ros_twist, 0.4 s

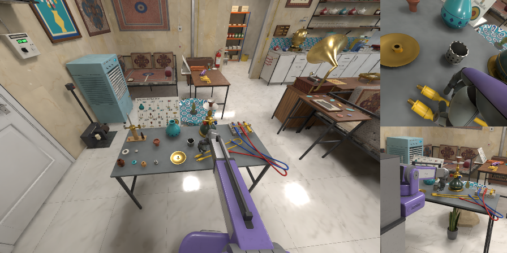R 675 117 30, -41 1 -91, 81 46 -36, 2, tips 18 33 104, 18 63 105, 6 36 87, -8 32 79, -18 32 71. Base. Camera 41 176 858, 76 4 -65, 5 -100 0

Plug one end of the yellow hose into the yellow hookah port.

twist: {linear: {x: -0.001, y: 0.000, z: -0.058}, angular: {x: -0.02, y: 0.02, z: 0.00}}
gripper: {position: 0.004}
thumb: {thumb_x: 0.000, thumb_y: -0.002, thumb_z: 0.001}
index: {index_x: 0.000, index_y: 0.000, index_z: 0.000}
middle: {middle_x: 0.000, middle_y: 0.000, middle_z: 0.000}
ring: {ring_x: 0.000, ring_y: 0.000, ring_z: 0.000}
little: {little_x: 0.000, little_y: 0.000, little_z: 0.000}
cmd_vel: {linear: {x: 0.000, y: 0.000}, angular: {z: 0.000}}
